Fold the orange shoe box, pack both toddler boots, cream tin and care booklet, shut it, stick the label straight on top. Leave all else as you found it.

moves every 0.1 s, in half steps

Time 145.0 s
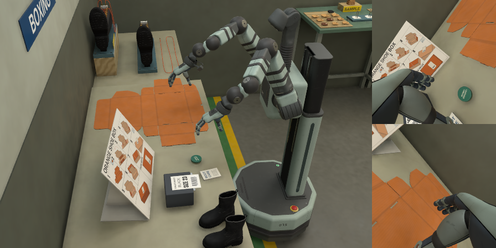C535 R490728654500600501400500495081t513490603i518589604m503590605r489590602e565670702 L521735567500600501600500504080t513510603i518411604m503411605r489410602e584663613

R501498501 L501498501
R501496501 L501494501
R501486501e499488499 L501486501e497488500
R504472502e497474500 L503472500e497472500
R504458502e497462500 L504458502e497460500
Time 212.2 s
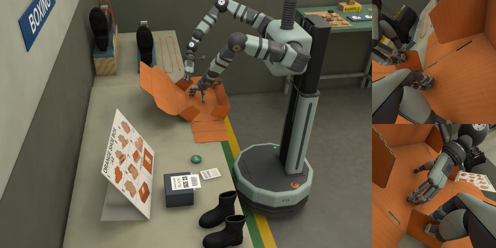C535 R500760720475597497502497400000t510531604i515541605m504542604r490543602e552668780 L515776700498600503558504419079t512507603i517412604m506418606r489410603e557671650

R538522503498502504500t508518493i501489495r500498499 Lm496492501
R535526502497504506500 Lm496491501
R532530502497506506500 L503520492t502500500m495490500
R523526498497514503500 L506500480m495489500
R512518489493524498500 L511472465m494489499
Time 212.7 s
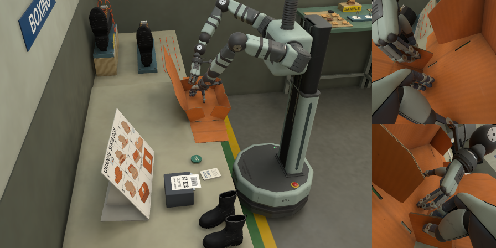C535 R508764720469595496497495400000t511531604i516541605m504543604r489543602e553670784 L516776698499600502558502418080t514505604i517412605m504410606r489410603e558670649

R505510485492530497500 L516440452497498497500t500503500m495494499
R503508486492532497500e497522508 L526420440501498501500t499504500m501502499e531424449
R503508486490532498500e494524505 L527416433505496506500t499504500m503504500e537428432
R502510484490530498500t507516494i500488495m500496498e492522497 L526416431511492509500m503505500
R499510484490530495500e492518494 L523416434517490512500
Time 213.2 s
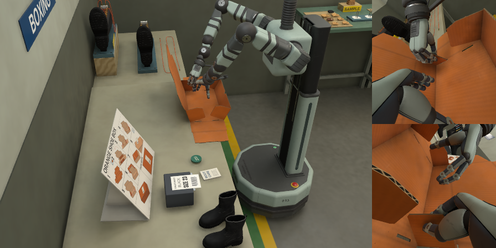C535 R507765716468595496471486405000t512532604i516542605m504544605r489545603e553673786 L521757684495600505561506421080t513510603i517412605m503409606r489410603e566652635

R498508486490530495500 L522416433519490515500t500501500
R500508492493522498500 L526426429523492519500
L530442424528494521500
L535468420529498522500
L538488420529502522500
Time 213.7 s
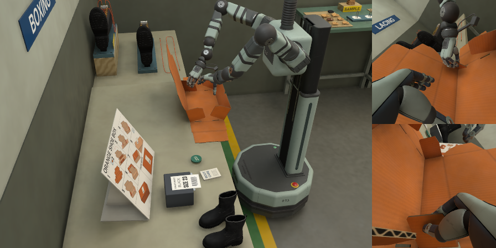C535 R506765714469595497458483411000t511531604i515541605m504543604r489545603e552674785 L527740666478594525562534429080t513511603i517412605m503410606r489410603e582648608

L540506423529504525500
R503506500 L542514425529506525500
L542518425529506525500
L540516426528506523500
L539516428528506523500
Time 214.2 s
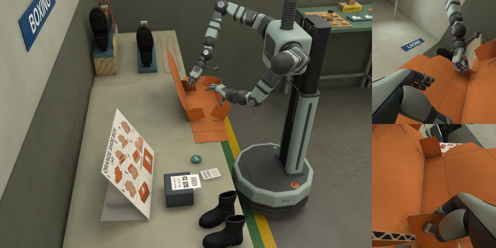C535 R506765714469595497458483411000t511531604i515541605m504543604r489545603e552674785 L536742646460577550549564440080t513511603i517412605m503410606r489410603e596668583

L539516430528506523500
L528512451521504516500
L513506479
hold
Rt509517494i501487495
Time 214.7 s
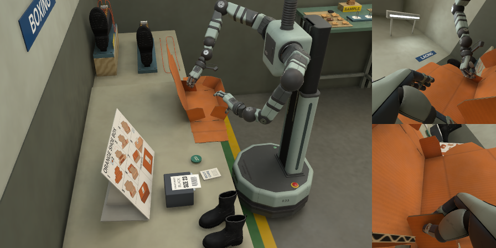C535 R506765714469595497458483411000t511531604i515541605m504543604r489545603e552674785 L541744636454564561539577449080t513511603i517412605m503410606r489410603e604680576

hold
hold
Rt509518493i499491496m499498499
R503506503
R503506509499502499500 B500501503
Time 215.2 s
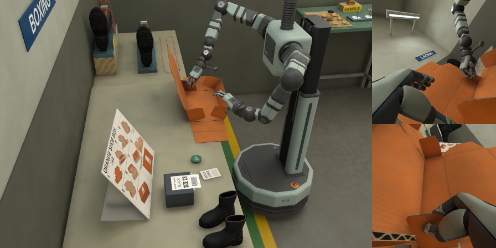C535 R506765714469595497458483411000t512531604i519541605m503543604r489545603e552674785 L541744636454564561539577449080t513511603i517412605m503410606r489410603e604680576

R502506520 B499503506
R501506530499504499500 B498505509
R500506538499506499500 B497507512
R500506547499506499500 B497508516
R498506554499508499500 B496510518
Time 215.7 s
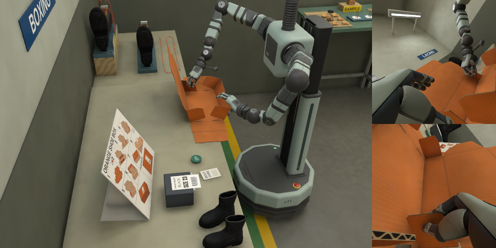C535 R506765714469595497457483411000t512531604i519541605m503544605r489545603e553674784 L544744631452564560541576450080t513511603i517412605m503410606r489410603e609680572

R498506559499508499500 L501498501 B496511520
R500506564499510499500 B496512522
R499506566499510499500 B496512523
R497506566499508499500t509516494i498489495r501495498 B495512523
R497504566500508500500e531512545 B495512523
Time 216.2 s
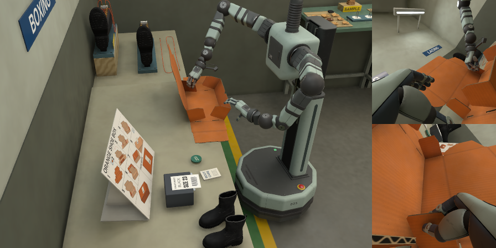C535 R506765713469595496457483411000t512531604i520541605m503544605r489545603e556674782 L554744617447564555545577454080t513511603i517412605m503410606r489410603e623680565

R498504565500508500500 B496511523
R500506561499508499500i494491497 B496511521
R498506557499508499500 B496510519
R499506551499508499500i495489496 B496509517
R499504542497506500500 B497507515
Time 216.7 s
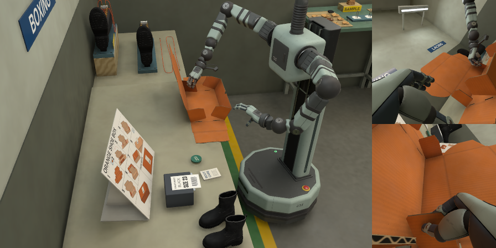C535 R506765713469595497458483411000t513530604i518542605m503543604r489544603e561676781 L562744607443564552548577457080t513511603i517412605m503410606r489410603e636680559

R499504534497504500500 B498506512
R501506524 B499504508
R501506513499502499500 B499503504
R501504507
hold
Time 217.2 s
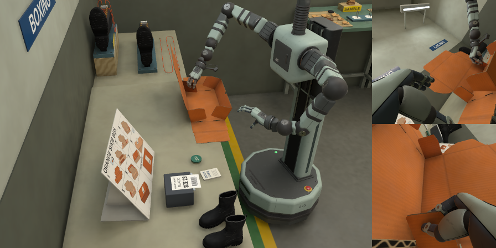C535 R506765713469595497458483411000t514530604i522541605m503543604r489544603e562677780 L567744602442564550549577458080t513511603i517412605m503410606r489410603e640680557

hold
Rt506517494i495489495
hold
hold
R501500501500500500500
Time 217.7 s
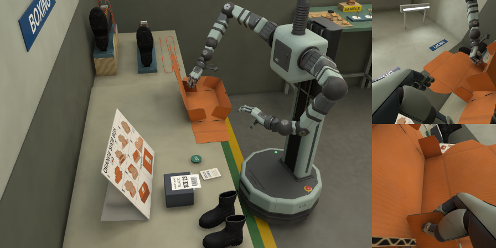C535 R506765713469595497458483411000t513531604i517541605m503543604r489544603e562677780 L567744602442564550549577458080t513511603i517412605m503410606r489410603e640680557

R503500503 L501516501
R507506502499500501500 L504552499
R513512502498500504500 L507582499
R516514502498500504500 L509594497
R514512503 L506594497
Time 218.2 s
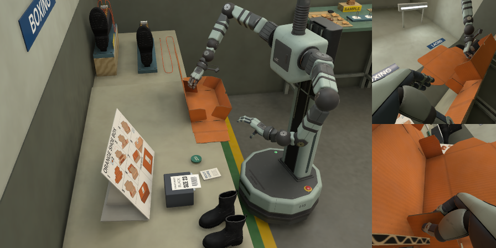C535 R508766713467594497459482411000t513531604i517542605m503543605r489544603e563678781 L567761602442564550549577458080t513511603i517412605m503410606r489410603e635692556

Rt507516494i499487494m501496498 L504594499
R507506502 L503594503e481592518
L498594504e498596521
L494594503500500500500e505598528
L490594504e500598538
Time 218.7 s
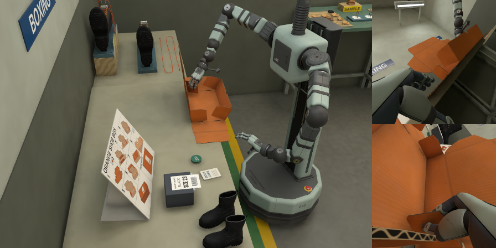C535 R509767713467594496459482411000t513531604i519541605m504543604r489544603e563678781 L566785602442564550549577459080t513511603i517412605m503410606r489410603e632716562

L491576505
R503504503 L496540504
hold
hold
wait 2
R503504503500502500500t505516494i497487494
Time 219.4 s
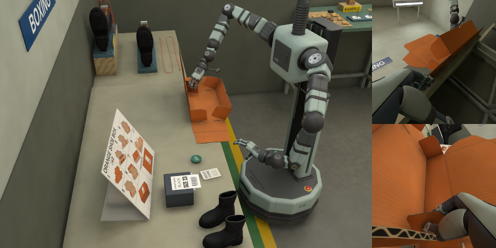C535 R509767713467594496459482411000t514531604i519541605m504543604r489544603e563679782 L565793602442564550549577459080t513511603i517412605m503410606r489410603e631727567

L501498499
hold
hold
R501504501
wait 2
R506508503
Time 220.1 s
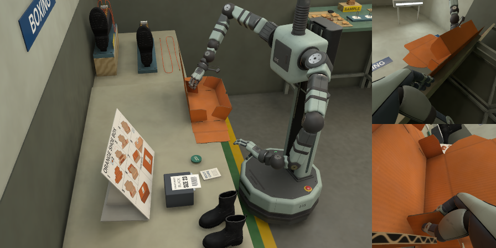C535 R509767713466594497458482411000t513531604i517541605m504543604r489544603e563678781 L565793602442564550549577459080t513511603i517412605m503410606r489410603e631727567

R508512503
hold
hold
hold
R504508504t506522490i499482491m500495497r501496498 L479496506
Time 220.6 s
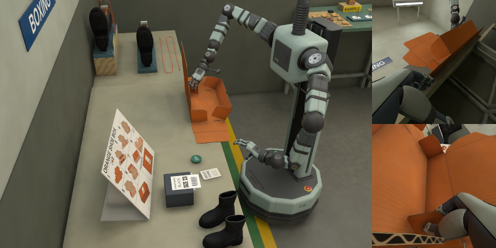C535 R509768713466594497458482411000t513531604i517541605m504543604r489544603e563679781 L565793602442564550549577459080t513511603i517412605m503410606r489410603e631727567

R506508503t506525488i498481490m500494496r501495498 L459494512
R506508503 L449490515
Ri498481490m501494497 L454484513
L470468512499496499500
L488452511497492497500
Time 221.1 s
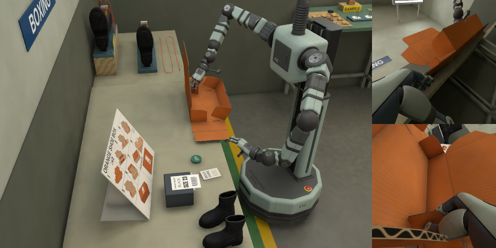C535 R509768713466594497458482411000t513532604i518541605m503543604r489543602e563679782 L554789605442564549550577459080t513511603i517412605m503411606r489410603e625724567

L501442510497490497500
L502442511499490499500m501499499
L501444513499490499500
L500446517497488497500
L496448525497488497500e520458484
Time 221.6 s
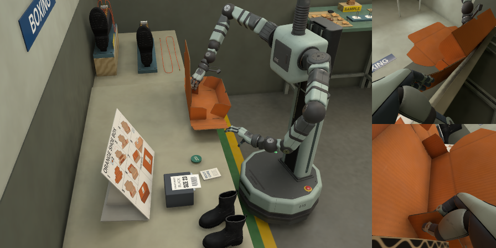C535 R510768713466594497458482411000t513532604i518541605m504542604r490542602e563679782 L554776608439567543555575462080t513511603i517412605m503412605r489410603e628709560

L496450534499486499500m500498500e514468489
L496452537499486499500m500497500e507474493
L495454538499486499500e503476494
L495458538500488497500e500484497
L496460539506488495500
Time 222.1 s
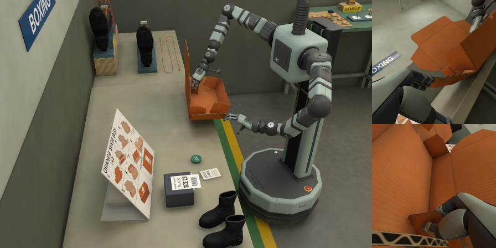C535 R510768713466594497458482411000t513532604i518541605m504542604r490542602e563679782 L553764616436569534561573468080t513511603i517413605m503410605r489410603e630702558

L496466542519492493500m500501500
L496474545529498492500i501496499
Rt505525488i497480489m500495498r500498499 L496484545536502491500
L496486542536504491500i501496498
L497488544537502493500i501496499
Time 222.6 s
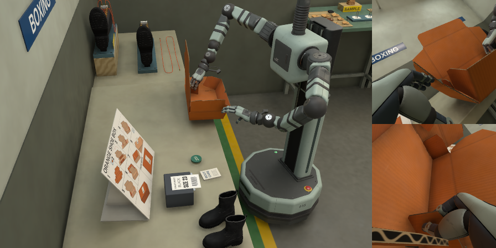C535 R510768713466594497458482411000t513531604i518541605m503542604r489542602e563679782 L552757628440564549568573488080t513511603i517412604m503410605r489410603e626704560

L497490547536500494500i502496499
L498494554531494501500
L500496558524486508500
L502500561519480512500i501500500
L501500557515480510500e482590550
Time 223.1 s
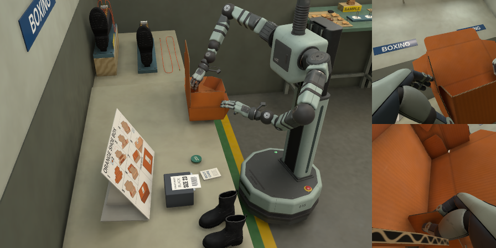C535 R510768713466594497458482411000t513531604i518541605m503542604r489542602e563679782 L551755640436550559567573511080t513511603i518409604m503410605r489410603e618719568

L490498542510488507500i501500500e493560534
L477492525503500503500e491516514
L466488510497510500500
L462488506492516497500i501500500
L464490506490520493500
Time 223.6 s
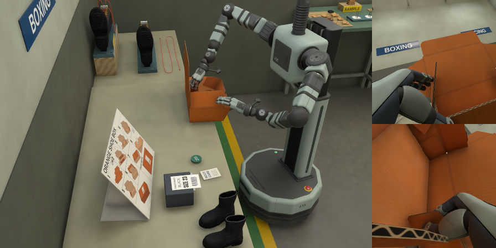C535 R509768713466594497458482411000t513531604i518541605m503542604r489542602e563679781 L545753648434545560565575515080t513512603i518410604m503410605r489410603e615722571

R504504502 L471494508489522488500e472436488
L480500511486526483500t500498501
L487504512482528478500
L491508514482528475500
L494508514482528475500t500498501i501500500
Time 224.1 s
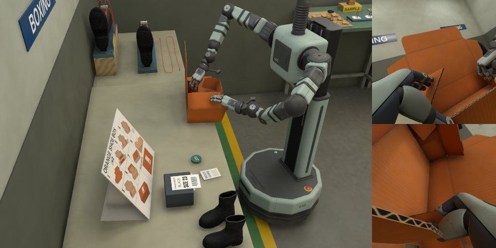C535 R509768713466594497458482411000t513531604i518541605m503542604r489542602e563679782 L540753651453559565574567493080t513511603i518411604m503410605r489410603e609705569

L493508513482528475500
L493508513481526474500
L493512510478516471500
L494516508475506468500i499499499
L494518505474500467500
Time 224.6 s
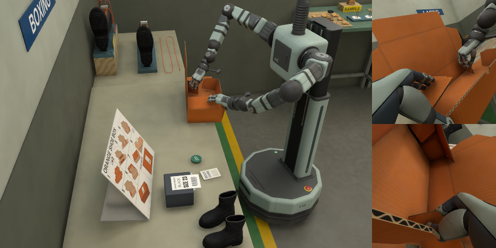C535 R509768714466594497458482411000t513531604i518541605m503542604r489542602e563679782 L539756654482578559584543468080t513510603i518412605m504409605r490409602e603690572

L496520504473498468500t500501500m500502501
L494522503473496468500
L494520503474498470500m500501500r498502500
L503520500472504479500
L513518496475510494500m500499500r497503501
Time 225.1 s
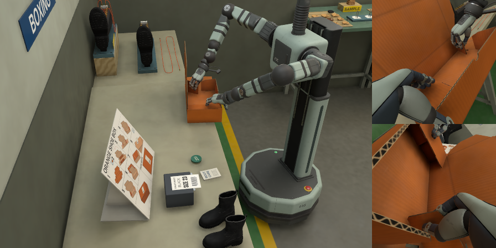C535 R509768714466594497458482411000t513531604i518541605m503542604r489542602e563679782 L538760655501592540591516461080t513511603i517414605m504411605r491407601e595677582

L520516492480520505500m500499500r497505502e496492507
Rt505525488i497479488m501495497r501498499 L523516489486528511500r497507503e503504494
L522514488488534511500r498509503
L516512485491536511500r499510503
L506510486491534514500m499502500r499511503
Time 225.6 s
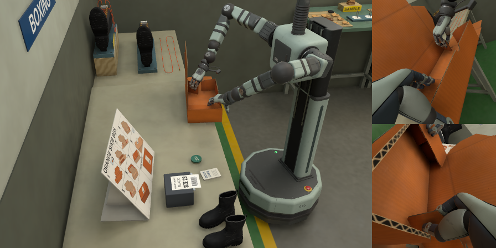C535 R510769714466594497458482411000t513531604i518541605m504542604r490543602e563679782 L541762653498596529579519442080t513511603i517414605m504409605r488405600e595676581

L495510486492530518500m499502500r500511503
L482510487492524518500r501511503
L471508489492520515500r501509503
L462508489493516510500
L459508489491514505500r499503502
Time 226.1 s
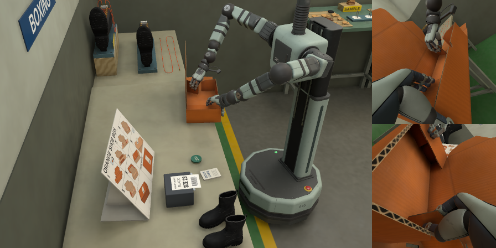C535 R510768714466594497458482411000t513531604i518541605m504542604r490543602e563679782 L535763651488596524558526423080t513512603i517414605m503411605r490415603e593678583

Rr500499500 L459506492493514504500r499502501
L459506492493516504500r499501500
L466508491490522501500t498497501r499500500
Rm500496498r501497498 L475510488487526498500r500498500
L488508490490518495500t497496501r500498500
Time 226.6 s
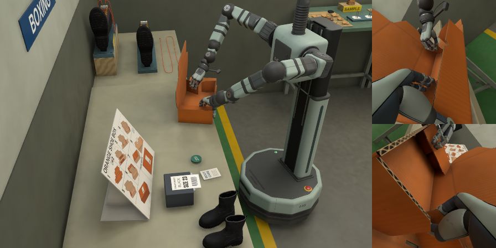C535 R510769714466594497458482411000t513531604i518541605m504541604r490542602e563679782 L526764649489598519544522413080t514512603i517414605m503411605r488413603e588679590

Lr501499500
Lm501500500r501500499
Rr500499500 Lt497497501
Lr501500500
hold
L500506494496506498500
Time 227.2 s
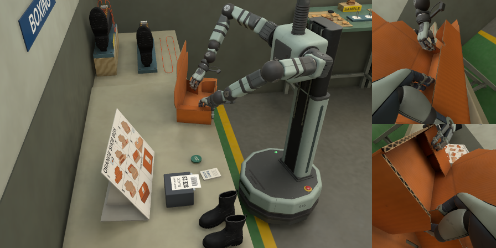C535 R510769714466594497458482411000t513531604i518541605m503541604r490541602e563679782 L525764649491598518541520411080t513510603i517414605m503410605r489410602e587679591

L495510489489518497500
L491514484485530495500
L491518481482536492500t497498500m500502501r501502500
Rt503525489i497478488r500498499 L491520479480536491500i501497499m500503501
L491520479479536492500m501504502
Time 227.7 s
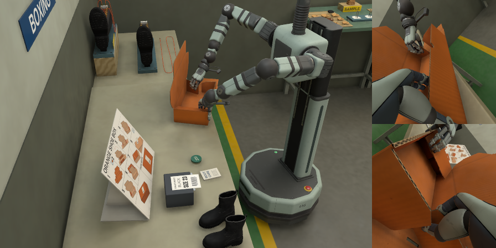C535 R510768714466594497458482411000t513531604i518541605m503541604r490541602e563679782 L523766646496599509522510403080t513509604i517412605m503408604r489409602e583680600

L492518480483530494500t497501499r501503501
L498514486489518494500m501506501
Lm500505501r500503501
Lt499501500i499500500
hold
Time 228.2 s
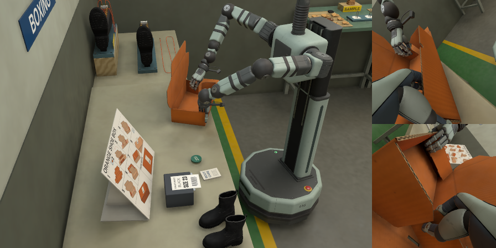C535 R510769714466594497458482411000t513531604i518541605m503541604r490541602e563679782 L521768644500600500506500400080t511510603i518411604m504411606r490411602e580683605

Rm500497499 Lt501500500m500502500r500501500
L503502494t501498500
L499502487t501497500r499500500
L492502477
L481500482t499498500m500502500
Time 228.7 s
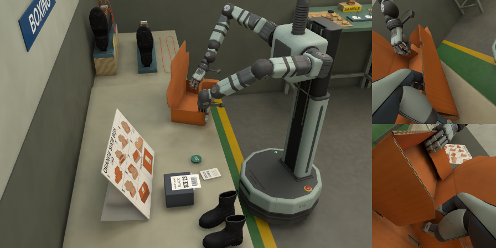C535 R510769714466594497458482411000t513531604i518541605m503541604r490541602e563679782 L521768642500600500506500400080t512509603i517411604m504411606r490411602e580684605

L472498494t501500501
L481498509500496500500t501501501m500501500
L497500517499494501500t501501501r500500501
L518500522499490501500t501500500m499500500
L533502524500486500500
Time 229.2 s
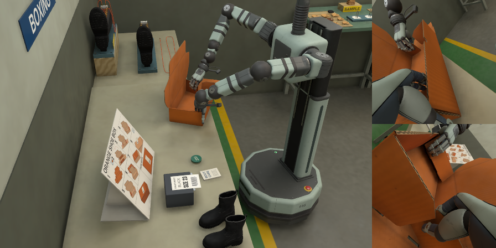C535 R509769714466594497458482411000t513531604i518541605m503541604r490541601e563679782 L517768642500600500509500400080t512513602i517411604m504412605r489410602e579686607

L545502524500484500500t501497501r500501500
L549502520500482500500m499500500
L550502518500482500500m500499500e516466476
L549502520499484499500t501496501e513476479
L546500517497484500500t500499501r500501500
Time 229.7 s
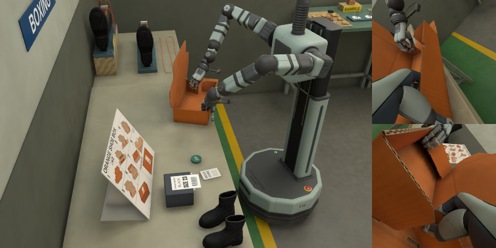C535 R510769714466594497458482411000t513531604i518541605m503541604r490541601e563679782 L527769647500600501523501403080t513510603i517411604m503411605r489410602e583676601

L546500517500484500500i501500500
L541500514500486500500t499501500r500501500
Rr501496498 L531500509500490500500
L507498496500502500500
L485500481500514500500
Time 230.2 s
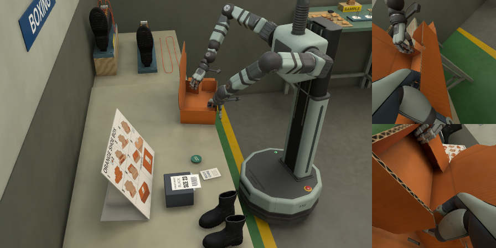C535 R510768713466594496458482411000t512531604i518540605m503542604r490543602e563679782 L536768650500600500533500406080t513510603i518411604m503411605r490410602e586672598

L467500474500522500500
L461500473500524500500
L458500476500524500500r499503501
L461500479500524500500
L472500485499516501500
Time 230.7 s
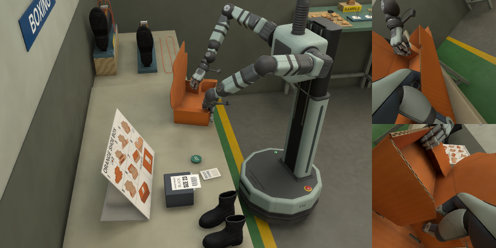C535 R510768713466594496458482411000t512531604i518540605m503542604r490543602e563679782 L526769645500600500513500401080t513510603i518411604m503411605r490408601e582679602

L490500493499508501500r499504501
R501502501500500500500
L503500497t500501500
hold
L516500502500494500500
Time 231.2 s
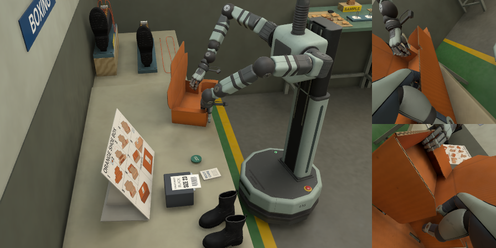C535 R510768713466594496458482411000t512531604i518540605m503542604r490543602e563679782 L525769644500600500509500400080t513511603i518411604m503411605r489409602e581680604

L529500508500488500500t499500500r500504502
L538500511500486500500
L541500514500486500500t499499500
R503504503t505525489r500493496 L539500515500486500500
L538500517501486501500
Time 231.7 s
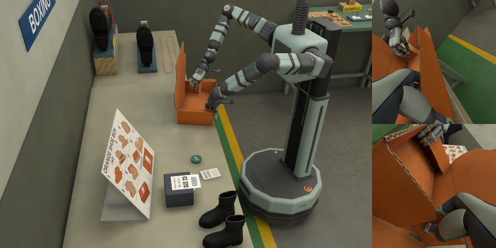C535 R510768713466594496459482411000t512531604i518540605m503543605r490544603e563679782 L533769647500600500521500402080t513510603i518411604m503411605r489411603e584674600

L536500518501486501500r500501500
L536500518500488500500e510490485
L536500518500488500500
L538500519500486500500r501500500
L533498518500486500500
